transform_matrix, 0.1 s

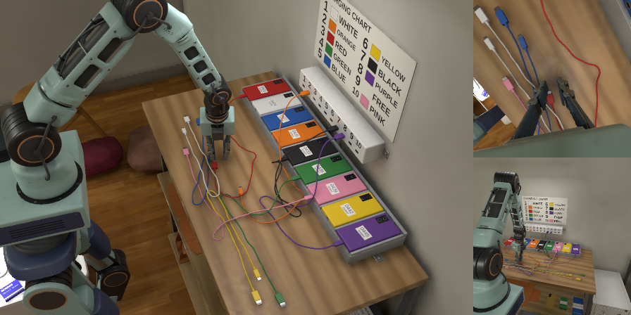R 477 173 23, 4 15 -99, 97 -24 0, 24. Base. Camera 240 -873 1087, 19 68 -71, 96 -28 -1
matrix: 0.236 0.971 0.038 0.477 0.959 -0.239 0.154 0.173 0.159 0.001 -0.987 0.023; gripper: 0.024
base: 0.000 0.000 0.000

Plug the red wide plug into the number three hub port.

matrix: 0.237 0.971 0.039 0.467 0.959 -0.240 0.153 0.174 0.158 0.001 -0.987 0.022
